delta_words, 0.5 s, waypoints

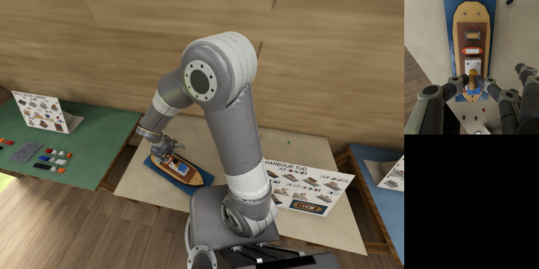R -187 714 351, 5 100 6, 58 -8 81, 8, tips 0 -17 176, 30 95 176, 0 14 178, -30 94 176. Base. Camera 926, 0 82 57, 100 0 0

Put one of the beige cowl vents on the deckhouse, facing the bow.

R left 5 down 62 near 3 tipaway 0 close 8t500509497i500500500m500485494r500500500 B500500500
